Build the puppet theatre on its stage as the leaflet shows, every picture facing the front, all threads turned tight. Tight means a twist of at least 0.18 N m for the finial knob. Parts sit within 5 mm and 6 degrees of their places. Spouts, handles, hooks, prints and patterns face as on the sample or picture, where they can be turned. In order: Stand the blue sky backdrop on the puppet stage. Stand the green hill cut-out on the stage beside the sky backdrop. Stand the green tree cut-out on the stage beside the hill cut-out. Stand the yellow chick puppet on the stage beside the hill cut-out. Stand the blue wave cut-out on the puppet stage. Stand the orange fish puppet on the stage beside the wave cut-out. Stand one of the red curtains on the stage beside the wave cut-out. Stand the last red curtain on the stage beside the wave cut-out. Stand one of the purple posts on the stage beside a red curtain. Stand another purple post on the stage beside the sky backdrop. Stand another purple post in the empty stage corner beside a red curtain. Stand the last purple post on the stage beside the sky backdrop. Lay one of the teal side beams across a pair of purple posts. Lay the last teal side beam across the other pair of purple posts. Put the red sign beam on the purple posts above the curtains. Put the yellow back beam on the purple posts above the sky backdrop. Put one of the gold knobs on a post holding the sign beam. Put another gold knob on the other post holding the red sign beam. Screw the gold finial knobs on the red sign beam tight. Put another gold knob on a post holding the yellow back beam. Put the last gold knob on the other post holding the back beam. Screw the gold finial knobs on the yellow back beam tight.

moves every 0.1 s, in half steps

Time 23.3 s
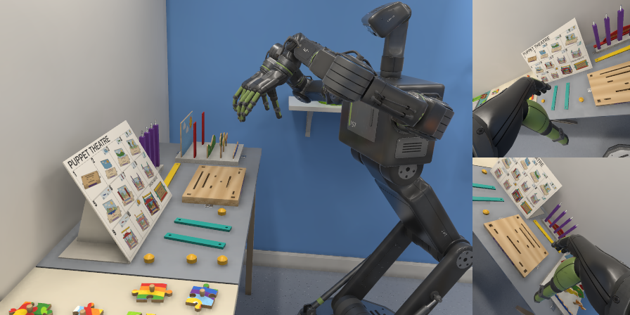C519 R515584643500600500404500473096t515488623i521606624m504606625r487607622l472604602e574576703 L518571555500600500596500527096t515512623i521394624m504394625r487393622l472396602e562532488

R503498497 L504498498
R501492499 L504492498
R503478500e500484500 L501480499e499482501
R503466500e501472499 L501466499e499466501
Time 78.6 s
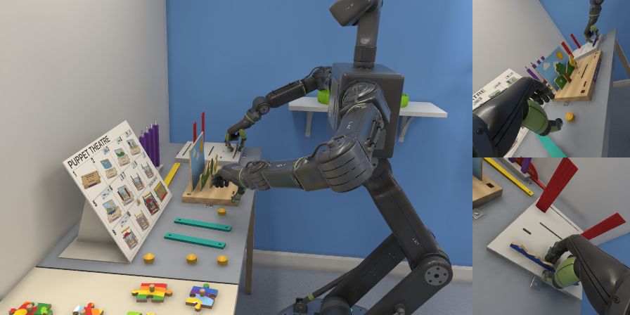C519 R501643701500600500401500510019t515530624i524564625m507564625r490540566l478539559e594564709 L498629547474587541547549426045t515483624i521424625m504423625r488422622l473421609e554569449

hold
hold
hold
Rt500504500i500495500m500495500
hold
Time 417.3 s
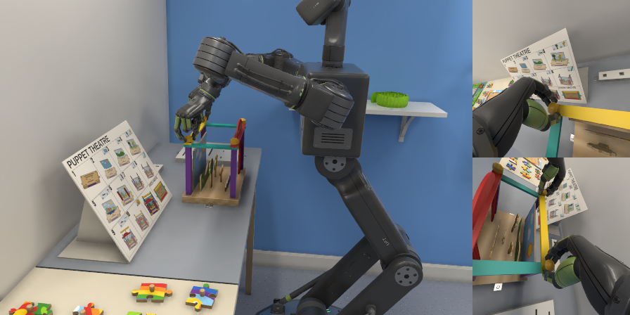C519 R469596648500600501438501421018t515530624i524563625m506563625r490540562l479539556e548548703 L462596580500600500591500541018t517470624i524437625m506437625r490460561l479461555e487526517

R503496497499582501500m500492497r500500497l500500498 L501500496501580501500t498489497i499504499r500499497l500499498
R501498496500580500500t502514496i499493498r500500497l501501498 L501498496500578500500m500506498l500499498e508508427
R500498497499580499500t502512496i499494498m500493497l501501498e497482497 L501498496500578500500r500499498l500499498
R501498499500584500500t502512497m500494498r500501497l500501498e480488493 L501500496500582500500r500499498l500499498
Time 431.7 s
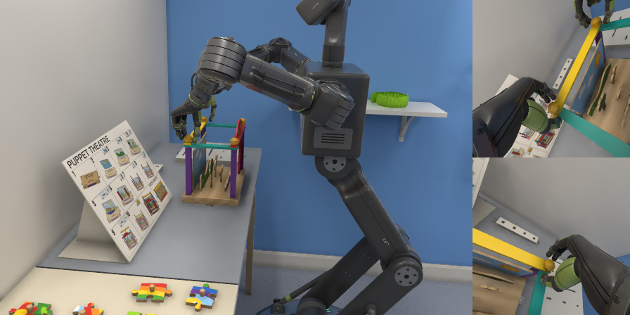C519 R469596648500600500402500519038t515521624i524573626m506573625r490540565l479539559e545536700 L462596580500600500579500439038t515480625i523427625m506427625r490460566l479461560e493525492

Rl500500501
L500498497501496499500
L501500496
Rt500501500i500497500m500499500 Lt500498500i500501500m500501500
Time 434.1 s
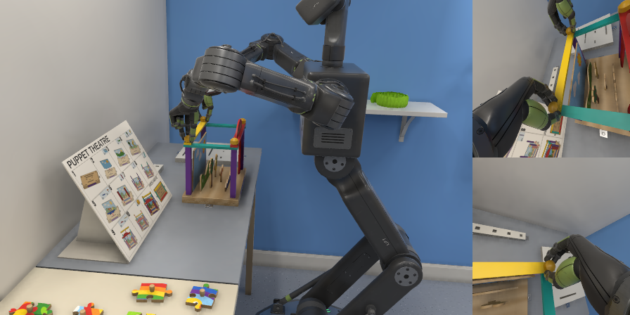C519 R469596647499600501420499560016t512531624i525559625m505564625r490542556l478542551e534531693 L462597580500600501550501413017t519468624i524436625m506437624r490459556l478458551e493529487

Rt511524491m500487494r499501499
hold
Lt493477490
R503500500499508499500 L503502500500508500500
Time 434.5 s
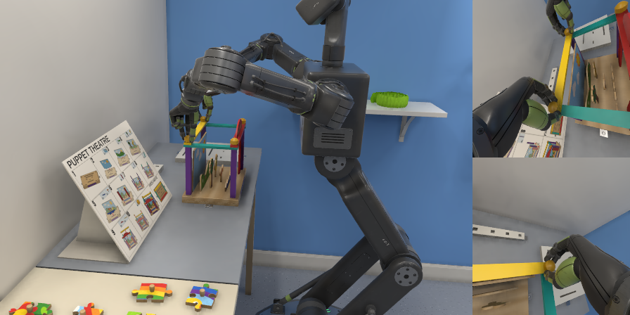C519 R469596647499600501420499560016t512531624i525559625m506564625r489543556l478542551e534531693 L462597580500600501549501413017t519468624i524436625m506437624r490457556l478458551e493530487

R501500501499520499500 L503502500500518500500
R501500501500520500500 L503502497500518500500
Rt512524491 L503502497499510499500t493476491
hold
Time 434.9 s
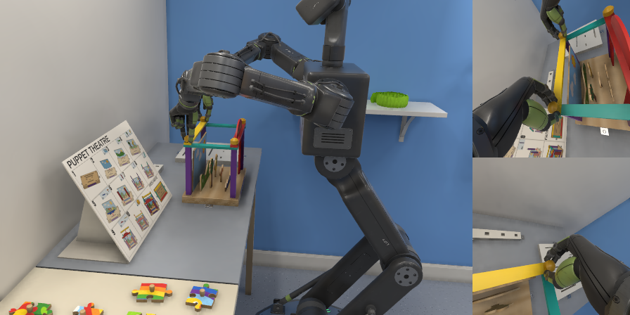C519 R469596647499600500427499568016t513531624i525559625m506564625r489543556l478542551e532530691 L462597580501600501540501408018t517469624i524436625m506436624r490457556l478458551e492532486

hold
R503500500500504500500
R503500500501514499500
R501500501501522499500
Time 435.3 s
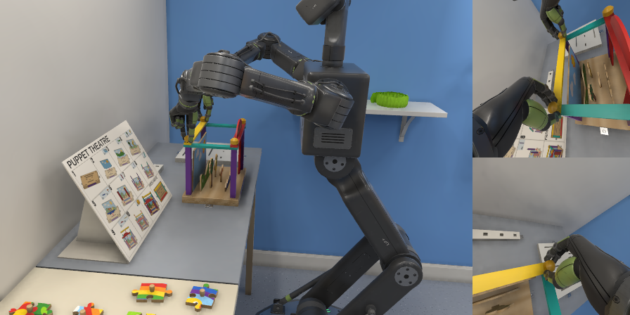C519 R469596647499600500430499571016t513531624i525560625m506564625r489543556l478542551e531530690 L462597580501600501540501408018t517469624i524436625m506436624r490457556l478458551e492532486

R501500501500516500500
Rt513524491i496489496
L503502500499502501500
Lt492476491m500509497
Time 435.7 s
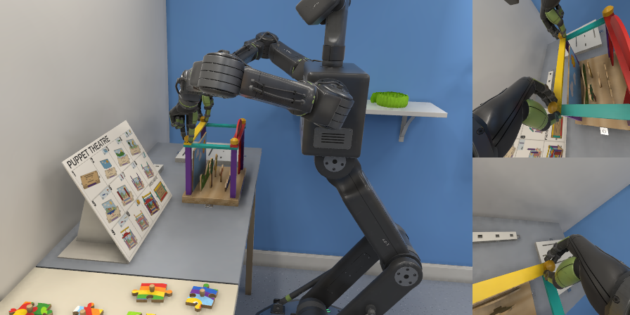C519 R469596647499600500435499576017t513530624i524560625m506564625r489543556l478542551e529530689 L462597580501600501540501408018t517469624i524436625m506436624r490457556l478458551e492532486

hold
R504500501500504500500
R504500501500514500500e491492489
R501500501500522500500t513525490i497487495
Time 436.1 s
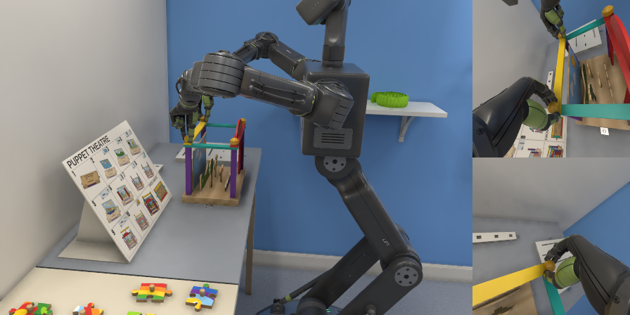C519 R469596647499600500438499578017t514531624i524560625m506564625r489543556l478542551e528529689 L462597580500600501540501408018t516469624i524437625m506436625r490457556l478458551e492532486

R501500501501516499500
hold
hold
R504500501500482500500 L504502498499482499500
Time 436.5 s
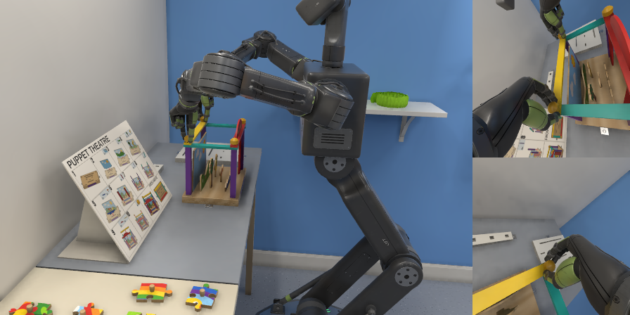C519 R468596647499600501443499582017t514530624i524560625m506564625r489543556l478542551e527529687 L462597580500600501540501408018t516469624i524436625m506436625r490457556l478458551e492532486

R504500501500464500500 L503502497499462499500e507466514
R504500501497456500500 L504502498499456501500
R503500500500458500500 L501502499499458501500t494477491i498512496m500511496
R501500499500474500500 L500502497500472500500
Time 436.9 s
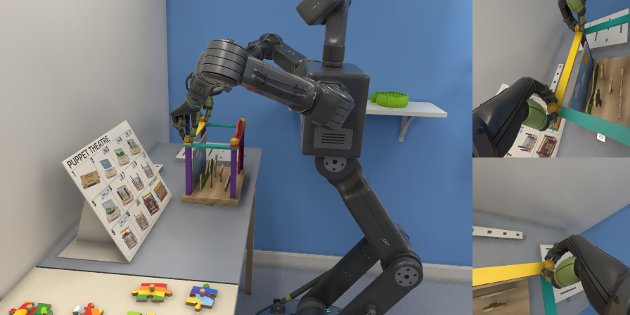C519 R469596648499600500421499562016t520531624i524562626m505563624r489543556l478542551e534531693 L463597580500600501565501424017t511468624i524438625m507434625r490457556l478458551e493526489

R501500499500490500500t505525490i497484494m500489495 Lt500477491i498510496m499513495
hold
Rt503525490
Rt502519494i498488496m500492497 Lt501482494i499507498m499510496
R503500497500496500500t501507498i499496499m500497499 L500502494497496500500t500494498i500502499m500503499
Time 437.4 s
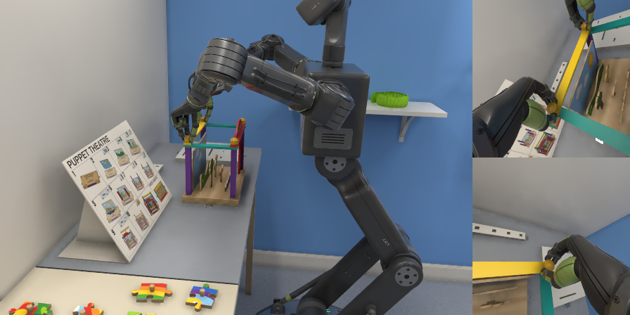C519 R469596648499600500419499558016t521531624i524561626m505563624r489543556l478542551e535532694 L463597580500600502568501427017t510469624i524439625m506434625r490457556l478458551e493525490

R503500497500494500500t500499500i500501500m500501500 L500502494497492500500t500501500i500499500m500499500
Rt501497500i500503500m500503500 Lt500503500i500497500m500497500
R501500496500498500500t501495500i500505500m500505500 L500502494500498500500t500505500i500495500m500495500
R501498496t497489500i500513499m501512500r500498504l500498504 Lt502512500i500489500m500490500r500502504l501502504
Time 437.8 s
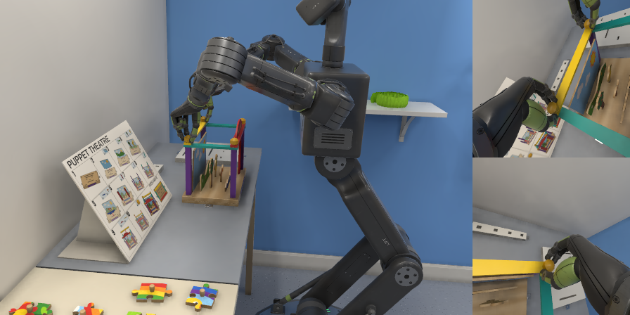C519 R469597648499600500417499556023t521527624i524565626m505565624r489543556l478542551e536532694 L462597580500600501571500429024t510472624i524436624m506431625r490457556l478458551e493525490

Rt495491500i499511499m501512500r500499504l500499503 Lt504510501i500487501m500494500l500501503
Rt495495501i499506500m501506501r500498507l501498505 Lt504506501i499487501m500498500r500502507l501502506
R501494499t497495500i500504500m500504500 L503496500t503505500i499486500m500497500l500501503
R501480499t498490500i500509500m500508500r500500504l500500502e503486497 L503482500t501510500i498481499m500491500r500500504l500500503
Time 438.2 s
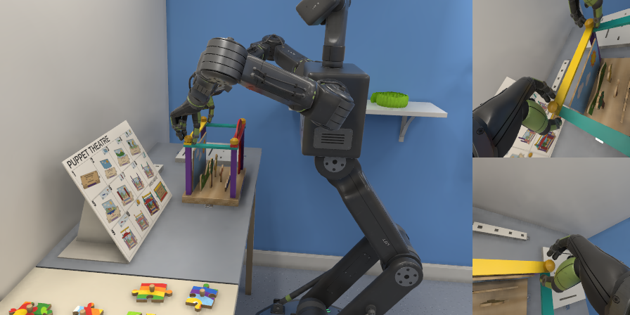C519 R469596648499600500417499555043t516518625i523576625m506576625r490540563l479539556e536532694 L462597580500600501571500429044t514482624i524421625m507425625r490460562l478461556e493525490

R503464500500498500500t499491500m500508500r500500502l500500502 L504464496i500490500r500500502l500500502
R509454505500488500500i500506500r500500502 L513448477501504501500t500506500i500499501r500500502l501501502
R513454512501478501500l501500502 L521440455503510503500i501505501r500500502l501500501
R518464516500470503500r500500502 L531440429504514504500l501500501e554494417
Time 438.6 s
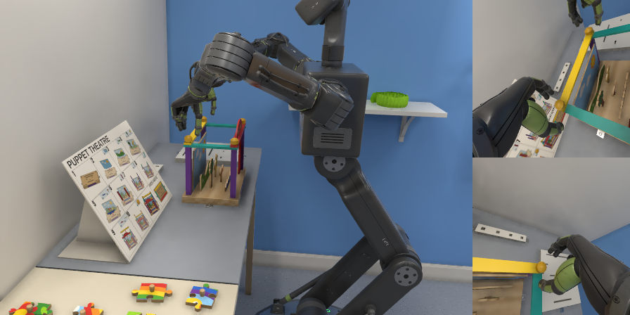C519 R470588650499600500412499548060t515509625i524584625m506584625r490540565l478539558e542531697 L464587575499600502568502427061t514490624i523414625m507416625r490460565l479461559e498522483

R518478519500464503500l501500501 L540446410506518505500l500500501e569510398
R517486520500462503500l500500501 L537456413506518505500e568524405
R517486520500462503500 L531464426504514504500
R517486523500462503500 L521474446503510503500
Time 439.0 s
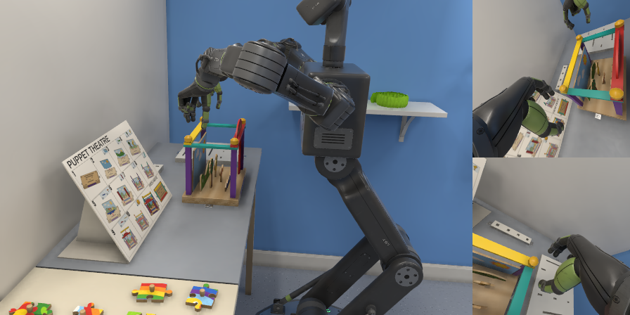C519 R474584654497600500402497522060t515509625i524584625m506584625r490540566l478539559e555538703 L472577557496600507559508419060t515491624i524415625m507416625r490460566l479461559e513526463

R519486524500462503500 L514484467501508501500
R519486524500462503500 L507492483
R519486524500462503500
R520486523500462503500
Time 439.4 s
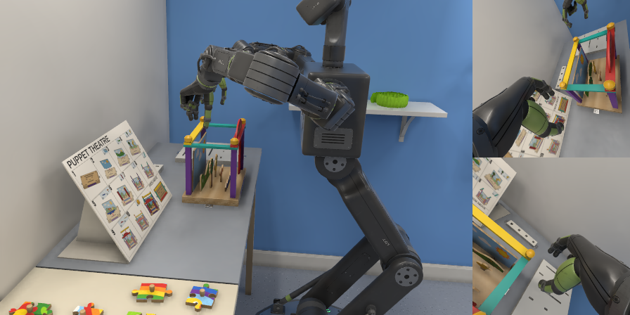C519 R477581660495600498400495493060t515509625i524584625m506584625r490540566l478539559e566545706 L474575553495600508556509417060t515491624i524415625m507416625r490459566l479461559e517529458

R518486522500462503500 L503498500
R518486522500462503500
R520486523500462503500
R520484523500462503500
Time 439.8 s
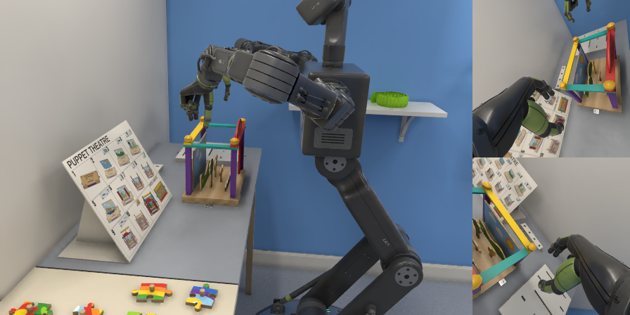C519 R481579665494600497407493465060t515509625i524584625m506584625r490540566l478539559e572551707 L474575553495600507556509417060t515491624i524415625m507416625r490459566l479461559e517529458

R518486522500462503500
R518486522500462503500 L501498499
R518486522500462503500
R517488517501468501500
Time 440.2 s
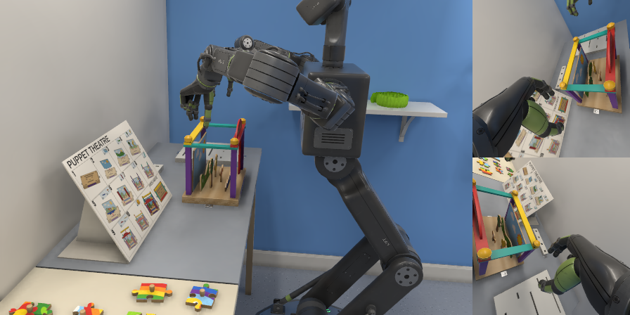C519 R485576670493600494421491440060t515509625i524584625m506584625r490540566l478539559e575552707 L474575553495600507556509417060t515491624i524415625m507416625r490459566l479461559e517529458

R512490513501476501500
R507492507500486500500
hold
hold
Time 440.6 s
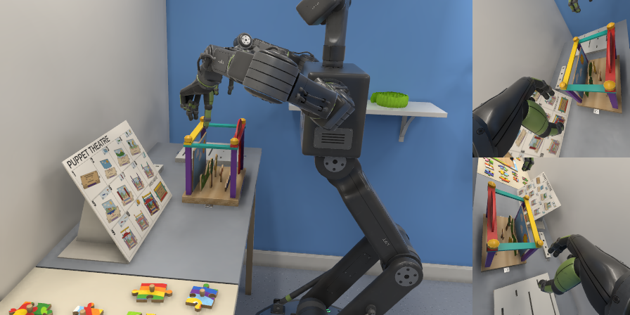C519 R486575672494600493428491431060t515509625i524584625m506584625r490540566l478539559e574552707 L473575553495600507556509418060t515491624i524415625m507416625r490459566l479461559e517529458

hold
hold
hold
hold
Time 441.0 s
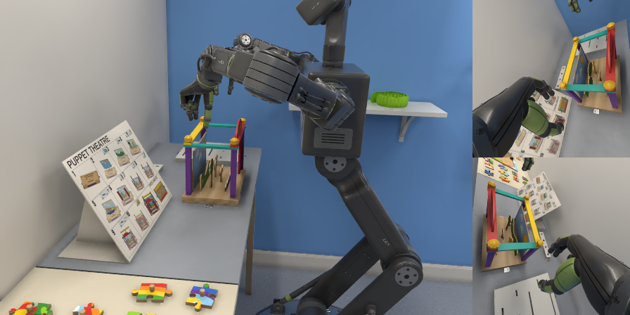C519 R486575672494600494428491431060t515509625i524584625m506584625r490540566l478539559e574552707 L474575553495600507556509417060t515491624i524415625m507416625r490459566l479461559e517529458

hold
hold
hold
hold
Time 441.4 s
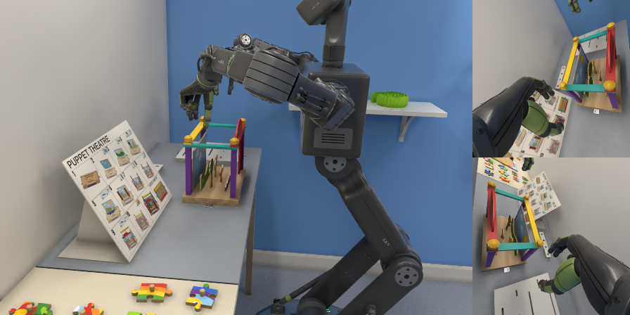C519 R486575672494600494428491431060t515509625i524584625m506584625r490540566l478539559e574552707 L474575553495600507556509417060t515491624i524415625m507416625r490459566l479461559e517529458

done
